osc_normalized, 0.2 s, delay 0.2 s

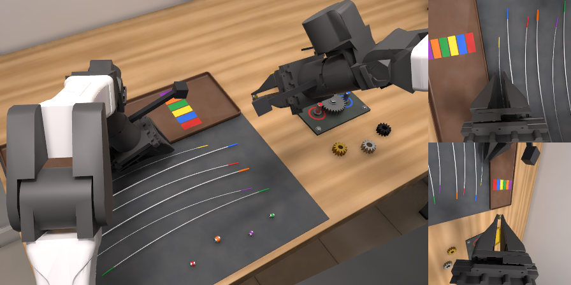R 442 -111 188, 65 18 -73, 74 2 67, 7. L 509 34 39, 1 -42 -91, -100 -4 1, 15. Camera 6 202 713, 55 -30 -78, -41 -91 5

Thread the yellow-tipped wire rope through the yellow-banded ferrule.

[0.000, 0.000, 0.000, 0.000, 0.000, 0.000, 1.00, 0.001, -0.002, -0.010, 0.000, 0.000, 0.000, 0.60]
